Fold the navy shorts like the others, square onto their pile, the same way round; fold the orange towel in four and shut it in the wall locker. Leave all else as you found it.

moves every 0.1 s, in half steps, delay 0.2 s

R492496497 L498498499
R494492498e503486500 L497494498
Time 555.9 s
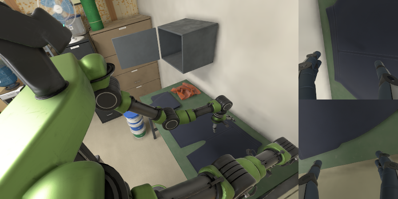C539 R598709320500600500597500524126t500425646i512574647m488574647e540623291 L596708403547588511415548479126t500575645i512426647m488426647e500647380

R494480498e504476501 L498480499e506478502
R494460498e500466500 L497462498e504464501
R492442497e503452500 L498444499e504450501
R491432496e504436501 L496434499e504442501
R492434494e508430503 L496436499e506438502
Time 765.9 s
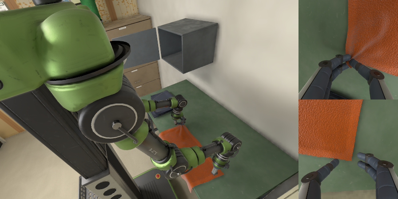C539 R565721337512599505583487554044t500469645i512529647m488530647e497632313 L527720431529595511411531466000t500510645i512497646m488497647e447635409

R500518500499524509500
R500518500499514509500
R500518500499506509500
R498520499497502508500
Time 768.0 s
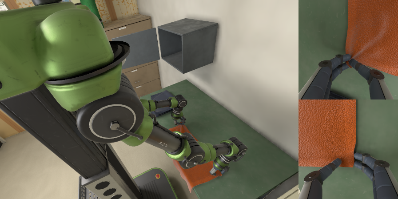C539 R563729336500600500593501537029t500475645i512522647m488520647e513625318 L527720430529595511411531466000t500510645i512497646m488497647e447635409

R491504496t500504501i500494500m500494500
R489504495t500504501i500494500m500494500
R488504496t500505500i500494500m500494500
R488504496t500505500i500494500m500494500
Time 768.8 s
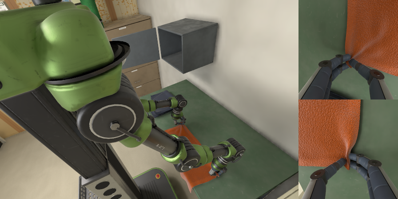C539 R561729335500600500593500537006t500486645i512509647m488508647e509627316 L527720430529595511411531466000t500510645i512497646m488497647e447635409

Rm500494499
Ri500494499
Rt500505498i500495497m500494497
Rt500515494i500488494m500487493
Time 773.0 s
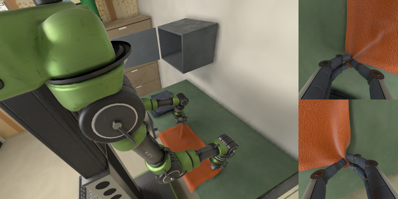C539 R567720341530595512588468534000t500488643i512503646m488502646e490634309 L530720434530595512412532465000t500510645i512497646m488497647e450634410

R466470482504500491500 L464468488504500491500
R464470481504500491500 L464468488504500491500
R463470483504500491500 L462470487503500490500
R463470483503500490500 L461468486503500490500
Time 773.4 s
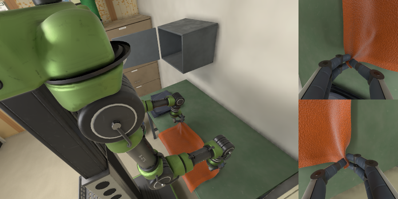C539 R563715339534593513587463534000t500488643i512503646m488502646e481636306 L525715433534593514413537466000t500510645i512497646m488497647e441636407

R460470483503500490500 L458468486503500490500
R460470483504500488500 L458466486505500489500
R457470484505500489500 L456468485505500489500
R457472484505500489500 L456468483505500489500
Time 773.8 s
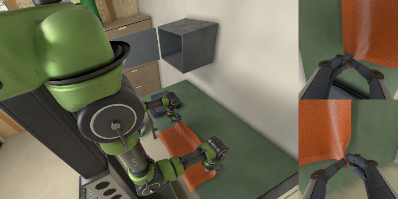C539 R557710336540591515584458533000t500489643i512503646m488502646e471637301 L519709431540591515416542467000t500510645i512497646m488497647e430637404

R456474483505500489500 L456472483504500488500
R456478483504500488500 L456476483504500488500
R456484483505500486500 L455482484504500488500
R457492484505500486500 L455492484505500486500
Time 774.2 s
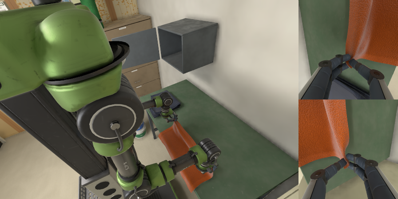C539 R549705333546587518581451531000t500489643i512503646m488502646e457635296 L511704428546587518419550468000t500510645i512497646m488497647e416635400

R459502482505500486500 L455502484505500486500
R459512482505500486500 L456514483505500486500
R457522484505500486500 L456522483505500486500
R457530484505500486500 L456532483505500486500
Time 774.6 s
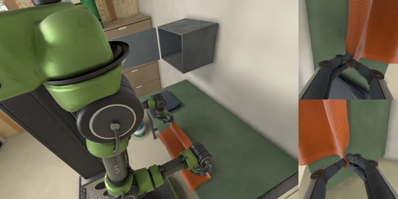C539 R543704330552583520577444530000t500489643i512503646m488502646e449634293 L505702425552583520423556470000t500510644i512497646m488497647e407633398

R459534485506500485500 L456538483506500485500
R460538483505500486500 L457540484505500486500
R460538483505500486500 L457540484505500486500
R462536484505500486500 L462538484505500486500
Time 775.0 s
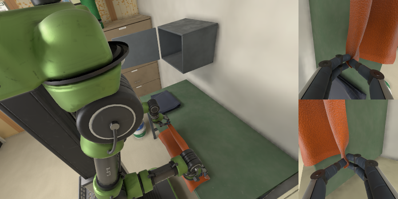C539 R536709327559577523572436528000t500489643i512503646m488502646e438630288 L497708422559577523428564472000t500510644i512497646m488497647e395629397

R463536486505500486500 L462538484505500486500
R465536487504500488500 L463536486504500488500
R467534488504500491500 L465536487504500491500
R471532489504500491500 L471532489504500491500
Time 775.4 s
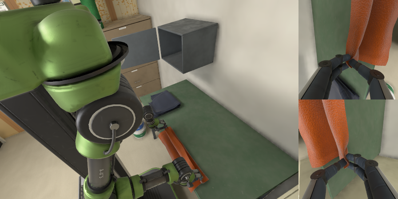C539 R530714325564572525567431526000t500489643i512503646m488502646e433627286 L491713420564572525433569474000t500510644i512497646m488497647e389627397

R477526491503500492500 L477528491503500492500
R485520494502500494500 L483522493
R488512496 L491514496
R494506498 L494508498501500498500
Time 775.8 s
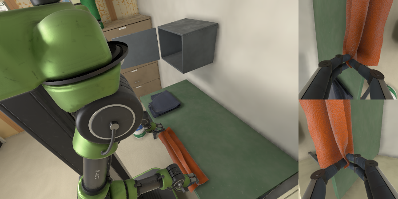C539 R525720323569567527563426524000t500489643i512503646m488502646e429625284 L486719418569568527437574475000t500510644i512497646m488497647e385625400

L498502499
L500500500
hold
hold
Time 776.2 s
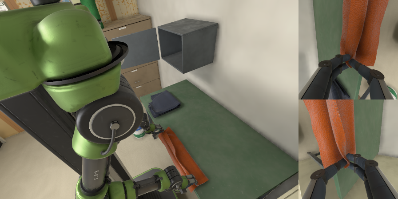C539 R524721323569567527562426524000t500489643i512503646m488502646e429625284 L485721417569567527438574476000t500510644i512497646m488497647e384625401

hold
hold
R503502500 L503500500
hold
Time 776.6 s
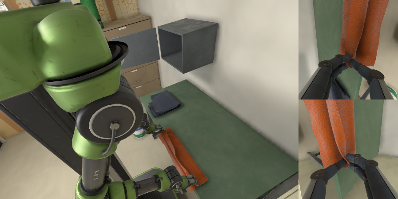C539 R524721323569567527562426524000t500489643i512503646m488502646e429625284 L485721417569567527438574476000t500510644i512497646m488497647e385625401

hold
L502500501
hold
hold
hold
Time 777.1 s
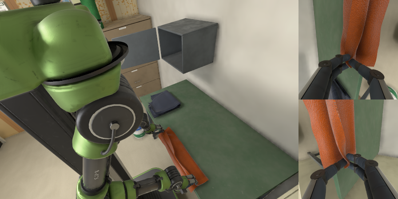C539 R524722323569567527562426524000t500489643i512503646m488502646e429625284 L485721417569567527438574476000t500510644i512497646m488497647e385625401

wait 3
R503494502 L504496501499500502500
R508488503499500502500 L508488503
R517478507498500506500 L517478507496500505500
R526470509497500508500 L526468512497500508500
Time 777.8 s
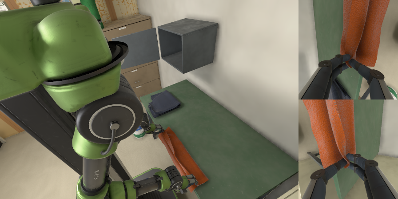C539 R524721323569567527562426524000t500489643i512503646m488502646e429625284 L485721418569567527437574476000t500510644i512497646m488497647e385625401

R536460512496500512500 L537460514496500512500
R544456515495500514500 L545454516495500514500
R549456518495500514500 L549456518495500514500
R549460518494500515500 L550460519494500515500
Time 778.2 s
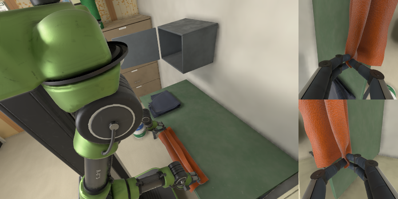C539 R528716324566571526566429526000t500489643i512503646m488502646e431626285 L490715419566571526434571474000t500510644i512497646m488497647e387626398

R550466519494500515500 L552466521494500515500
R551470518494500515500 L552470521494500515500
R551478518494500515500 L552478521494500515500
R551484518494500515500 L550484519494500515500
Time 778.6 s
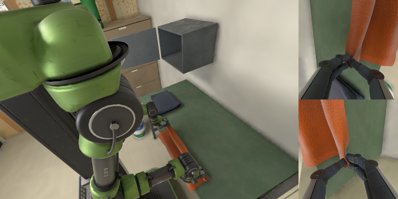C539 R538709328558578523573437528000t500489643i512503646m488502646e441631290 L499708423559578523427563472000t500510644i512497646m488497647e399631397

R550492519494500515500 L552492521494500515500
R550498519494500515500 L552498521495500516500
R552506521494500515500 L553508522495498516500
R553514519494500515500 L553514522495500516500
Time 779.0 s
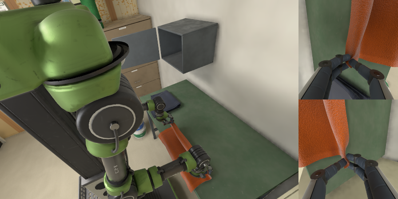C539 R545707331552583520577444530000t500489643i512503646m488502646e449634293 L507707426552583520423556470000t500510644i512497646m488497647e408634398

R553520519495500516500 L553520522494500515500
R553522519495500516500 L552524521494500515500
R552524521494500515500 L552526521494500515500
R550524519495500514500 L550526519495500514500
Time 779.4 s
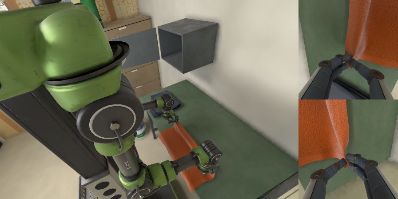C539 R555711334543589517583454532000t500489643i512503646m488502646e467637300 L517710430543589517417546468000t500510645i512497646m488497647e426637403

R546524519493500512500 L549526518496500512500
R544522517496500512500 L544524517495500511500
R541522515496500509500 L543524516496500509500
R539522514497500508500 L541524515496500509500
